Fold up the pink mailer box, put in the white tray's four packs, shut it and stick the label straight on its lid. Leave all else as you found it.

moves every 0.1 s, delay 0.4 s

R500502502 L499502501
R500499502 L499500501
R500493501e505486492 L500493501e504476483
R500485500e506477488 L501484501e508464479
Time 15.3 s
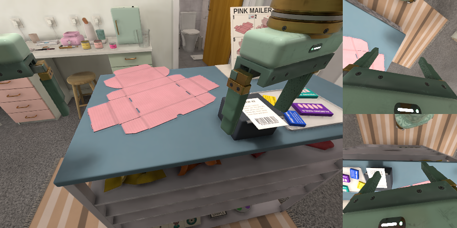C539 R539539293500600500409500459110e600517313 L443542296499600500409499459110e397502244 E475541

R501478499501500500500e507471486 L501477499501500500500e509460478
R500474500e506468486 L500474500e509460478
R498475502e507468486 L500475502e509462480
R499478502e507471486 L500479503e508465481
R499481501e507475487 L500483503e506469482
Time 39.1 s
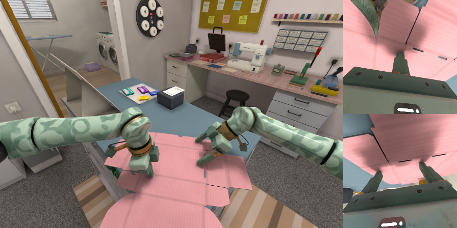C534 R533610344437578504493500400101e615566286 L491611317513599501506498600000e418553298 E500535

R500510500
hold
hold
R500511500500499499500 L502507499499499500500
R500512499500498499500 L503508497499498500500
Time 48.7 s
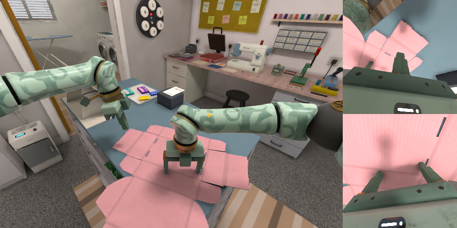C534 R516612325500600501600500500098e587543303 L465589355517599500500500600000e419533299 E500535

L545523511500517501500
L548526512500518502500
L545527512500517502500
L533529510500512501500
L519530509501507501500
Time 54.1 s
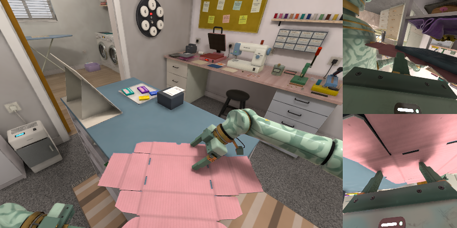C534 R528610341438578505493500400099e614565288 L459618281598520493507500600000e375558245 E500535

hold
L503501501
L504500500
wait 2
R502516501
R502517501
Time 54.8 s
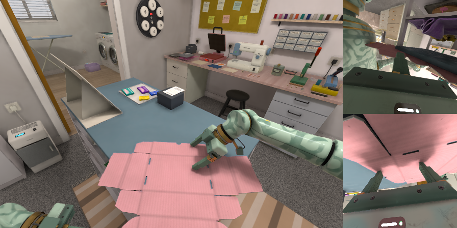C534 R528610341437578504493500400099e615565287 L460618280598521492508500600000e375557245 E500535

R502518501
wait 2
R501518505499499498500 L503501504500499500500
R501518509499498498500 L504501507
R500518516499497498500 L506502510500498500500
R500518520499496497500 L506503513499497500500
R500518519 L506502511499497500500
R500518515500498497500 L505502509
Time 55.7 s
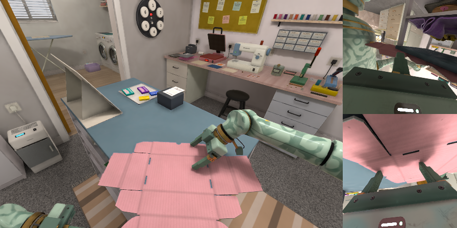C534 R527610343436577504494500400099e613566289 L460617281598520494507500600000e375558246 E500535

hold
hold
hold
hold
hold
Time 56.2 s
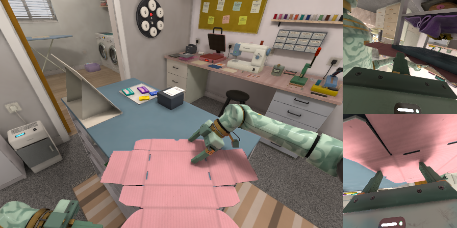C534 R527610349437577501498500400099e608565292 L462617285598520497503500600000e376559247 E500535

hold
L502503504
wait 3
L513502502
L526502501500499501500
L537502501
L542502501499500500500
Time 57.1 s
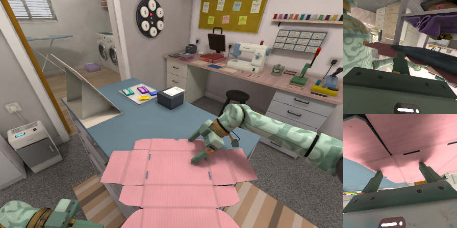C534 R527610349437577501498500400099e608565292 L462618285598520497503500600000e376559247 E500535

L544500501e506508511
R502518505 L543495501
L532481502
L521468505
L511461511
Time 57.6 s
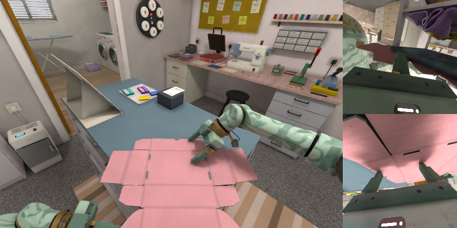C534 R527610349437577501498500400099e608565292 L481617283598520497503500600000e380565255 E500535

L507460516
L505460523500500499500
L504463527
L503472526
L502482520
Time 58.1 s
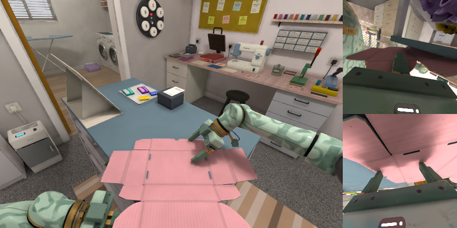C534 R527609349437577500498499400099e608565293 L490601286598521498502500600000e381560261 E500535

L502491513
hold
hold
hold
L502498514
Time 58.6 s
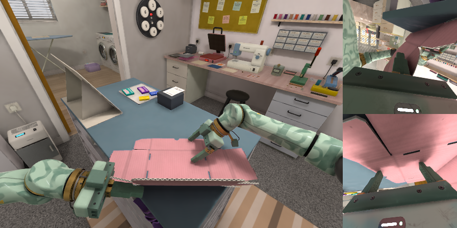C534 R527610349437577501498500400099e607565292 L490588295598521498502500600000e381553264 E500535

L502493525
L502491536
L502492542
L502497545e503496506
L502503544e504500506
L502507540e504503505
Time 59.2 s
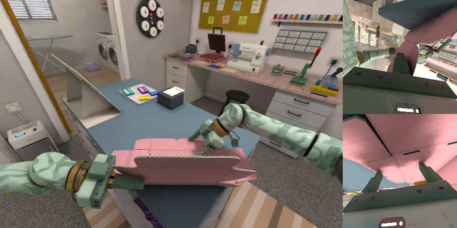C534 R527610349437577501498500400099e607565292 L490585301598521498503500600000e383552268 E500535

L502511534e502504502
L501512528
L501511523
L501508515
hold
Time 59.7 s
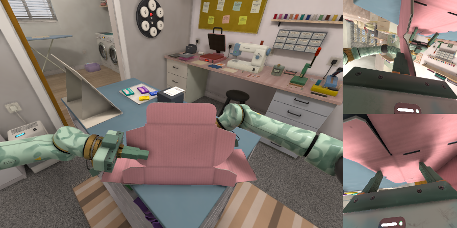C534 R527610349437577501498500400099e607565292 L491584321598521497503500600000e391553279 E500535

R501518501
hold
hold
L502499492
L502495479
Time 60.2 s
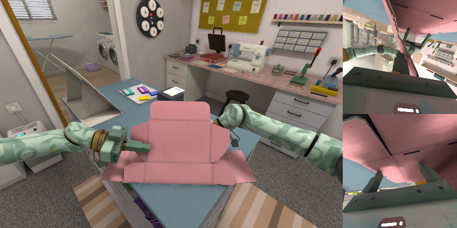C534 R527610350437577502497500400099e607565292 L491587328598521497503500600000e394554282 E500535

L502493467
L501494462
L500500459
L497506459
L488512463
R502516500 L478514470499500503500
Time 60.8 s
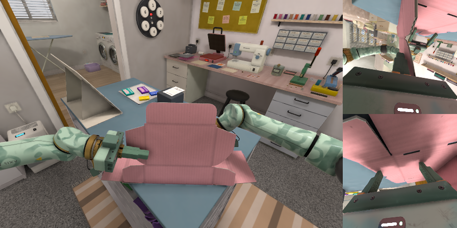C534 R527610350437577502497500400099e608565292 L491583314598521498502500600000e387552274 E500535

R508508498 L464511479499500510500
R514498494501497497500 L455505490499501517500
R514488488505488492500 L454499504499502525500
R508480486510477487500 L458495520499502532500
R501485487514469483500 L468492539499501535500
